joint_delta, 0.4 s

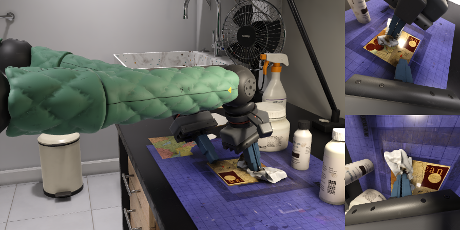R joints 80 12 -82 39 75 -66 -82, 1141 -115 782, 33 9 -94, -89 -31 -34, 2. L joints 76 18 -86 55 -64 42 -50, 1066 -44 780, 28 -72 -64, -93 -36 0, 0. Torso joints 567. Camera 743 -851 1144, 25 93 -28, 96 -27 -1

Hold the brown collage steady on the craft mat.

R500492505474504501480498 L499498498497499502501500
